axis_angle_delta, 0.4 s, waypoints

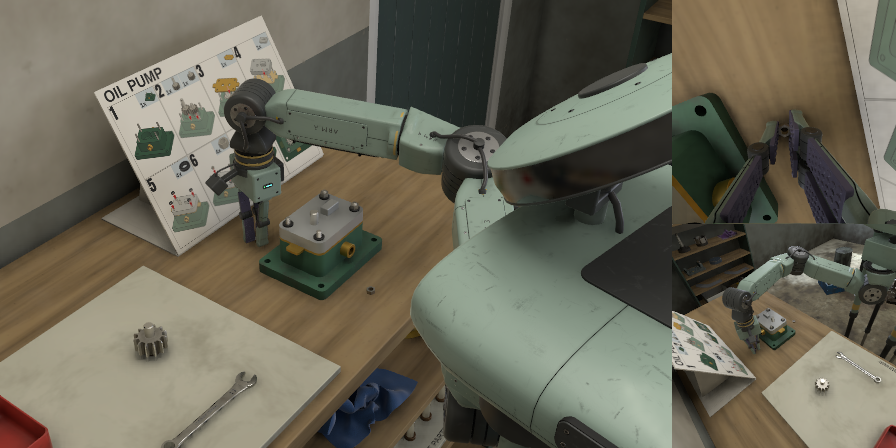R 793 -79 18, 0 0 -100, 99 -14 0, 11. Base. Camera -154 598 848, 61 -55 -57, -67 -75 1

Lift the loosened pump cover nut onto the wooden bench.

position: 0.0 0.0 0.0; gripper: 2.2
base: 0.0 0.0 0.0
